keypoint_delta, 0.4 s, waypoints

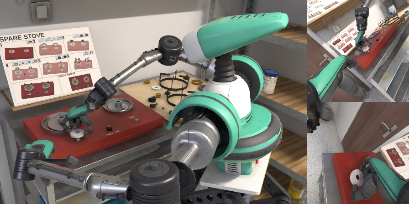R -250 639 989, -1 100 1, -99 -1 15, 30, tips 15 16 110, 16 77 111, 7 45 62, -10 43 56, -22 42 50. L -284 609 762, -6 92 39, 13 39 -91, 90, tips 15 6 125, 21 -99 126, 4 -99 125, -12 -100 122, -28 -99 104. Base. Camera 729, 2 44 90, 100 -5 0

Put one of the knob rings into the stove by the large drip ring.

R501511501485499502515500497t500505500i501495499m500500500r500500500l501500500 L500500500t500500500i500500500m500500500r500500500l500499500
